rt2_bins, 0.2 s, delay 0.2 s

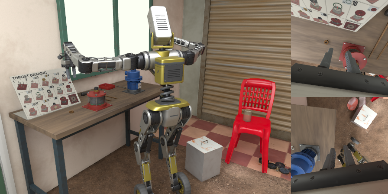R 419 -250 263, 0 0 -100, -67 -75 0, 24. L 295 580 234, 0 -1 -100, 50 -87 1, 36. Base. Camera -1360 750 591, 87 -39 -31, -41 -91 0

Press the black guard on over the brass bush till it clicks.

0 128 128 128 128 128 128 200 130 135 130 128 128 128 170 128 128 128
